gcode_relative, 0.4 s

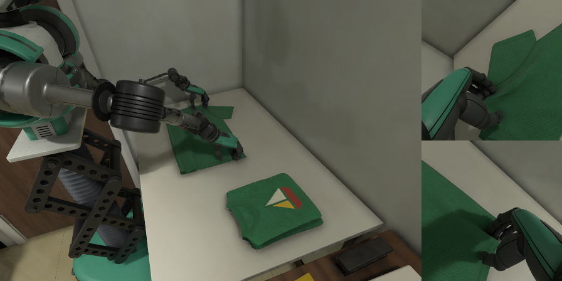R 536 -137 796, 0 1 -100, 100 0 0, 38, tips 15 20 124, 21 73 125, 4 73 125, -12 72 121, -27 74 109. L 543 278 796, 0 -1 -100, -100 -1 0, 37, tips 15 -21 124, 21 -73 126, 4 -73 125, -12 -71 121, -27 -74 109. Base. Camera 305 -790 1419, 20 76 -62, 95 -31 -8

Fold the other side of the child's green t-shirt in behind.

T1 G91 G1 X-5.7 Y-0.3 Z0.1 A0.1 B-0.2 C0.0 S25.9
T1 M100 (thumb) -0.5 5.0 -0.1
T1 M100 (index) 0.0 -5.1 0.0
T1 M100 (middle) 0.0 -5.6 0.1
T1 M100 (ring) 0.0 -6.3 0.0
T1 M100 (little) 0.3 -6.4 0.0
T2 G91 G1 X-5.4 Y0.3 Z-0.1 A0.0 B0.0 C0.0 S23.5
T2 M100 (thumb) -0.2 -5.0 -0.1
T2 M100 (index) 0.0 6.6 0.1
T2 M100 (middle) 0.0 5.9 0.3
T2 M100 (ring) 0.0 6.2 0.6
T2 M100 (little) -0.3 7.2 0.0
